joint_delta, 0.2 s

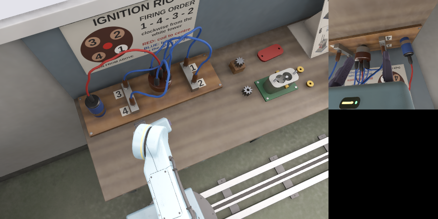R joints 17 -16 15 106 -14 76 -29, 397 21 189, 42 3 -91, -7 100 0, 72. Torso joints 218. Base. Camera 190 44 939, 31 -15 -94, -38 -92 2

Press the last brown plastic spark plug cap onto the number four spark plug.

done
